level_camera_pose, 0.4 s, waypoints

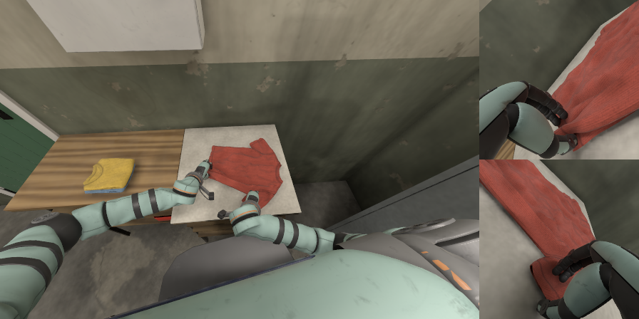R 50 609 216, 3 100 6, 37 -6 93, 35, tips 13 15 104, 18 63 105, 3 63 105. L -126 603 358, 7 93 37, -17 38 -91, 22, tips 12 -23 104, 18 -57 105, 3 -58 105. Base. Head -14 52. Camera 622, 1 82 58, 100 -1 0
R512652304503600506537494593035t500500500i500500500m500500500 L468651339507593537483538409022t500500500i500500500m500500500 B500500500 E500500

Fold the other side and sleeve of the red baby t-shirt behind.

R512652304503600506537493593035t501500501i500499500 L468651338508590542483543411027t502505501
